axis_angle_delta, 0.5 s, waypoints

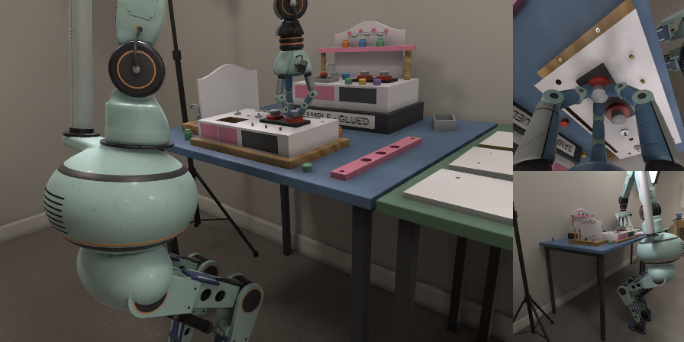R 277 -185 871, 0 0 -100, -44 90 0, 20, tips 0 -18 146, 17 9 145, -15 8 146. Base. Camera -485 -850 1060, 64 69 -32, 72 -70 -7

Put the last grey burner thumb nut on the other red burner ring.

position: 0.0 -0.3 0.0; rotation: 0.00 0.00 -1.00 56.2; gripper: 0.5; thumb: 0.0 1.6 -0.8; index: -2.1 -1.2 -1.3; middle: 2.1 -1.2 -1.3
base: 0.0 0.0 0.0
